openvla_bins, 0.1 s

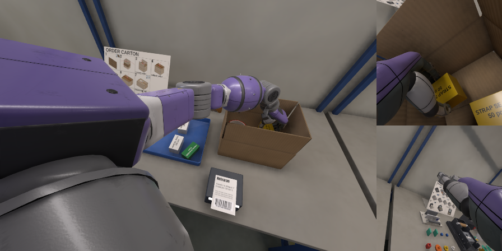R 581 240 147, 33 30 90, 57 -82 6, 30, tips 55 104 74, 26 144 97, 4 153 102, -18 147 95. L 364 17 672, -5 56 83, -99 -13 2, 45, tips 15 -16 124, 21 -76 126, 4 -76 125, -12 -76 122. Base. Head 51 48. Camera 601, 0 -67 -75

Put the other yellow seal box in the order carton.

128 128 128 128 128 128 78 128 128 128 128 128 128 128 128 128 128 128 128 128 134 134 128 128 128 81 128 128 128 128 128 128 128 128 128 128 128 128 128 128 128 128 128
